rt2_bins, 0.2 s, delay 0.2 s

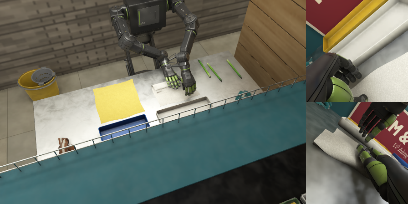R 558 19 825, 43 2 -90, 90 -1 43, 29, tips 55 104 74, 27 143 97, 4 154 102, -17 142 101, -39 120 88. L 707 37 906, 2 0 -100, -100 1 -2, 33, tips 15 -23 124, 21 -71 126, 4 -71 125, -13 -72 121, -28 -73 109. Base. Camera 1711 -509 2164, -61 20 -77, 33 94 -2

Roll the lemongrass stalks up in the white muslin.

0 128 129 126 128 128 128 177 128 128 128 128 128 128 128 128 128 128 128 128 128 128 128 128 128 121 128 128 128 167 128 128 128 128 128 128 128 128 128 128 128 128 128 128 128 128 128 128
